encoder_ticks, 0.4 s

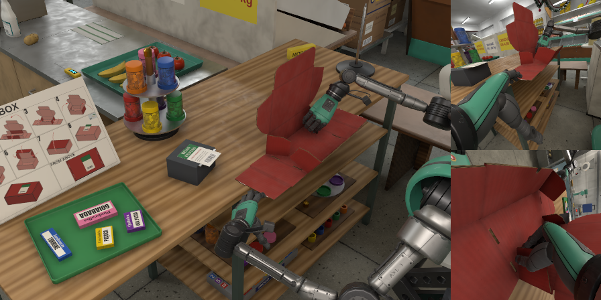R joints 66 33 -43 78 82 -79 -87, 619 -138 907, 46 3 -89, -28 95 -11, 4, tips 20 24 125, 20 42 123, 4 43 124, -12 46 121, -28 49 109. L joints 19 44 10 84 110 -87 -44, 470 318 887, -10 -64 -76, -66 61 -43, 96, tips 15 27 114, 21 -122 115, 4 -122 115, -13 -122 112, -28 -117 92. Torso joints 217. Base. Camera -114 1103 1820, 56 -60 -58, -73 -68 -1
2800,2424,1561,2931,2985,1147,1057,4,20,24,125,20,42,123,4,43,124,-12,46,121,-28,49,109,2263,2554,2157,2999,3301,1062,1544,96,15,27,114,21,-122,115,4,-122,115,-13,-122,112,-28,-117,92,217,0,0,2048

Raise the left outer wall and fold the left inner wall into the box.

2791,2419,1559,2917,2991,1152,1040,0,20,64,109,19,30,116,5,38,120,-11,43,120,-28,49,109,2216,2517,2162,3010,3276,1110,1514,96,15,28,114,21,-121,115,4,-122,116,-13,-122,112,-29,-119,91,217,0,0,2048
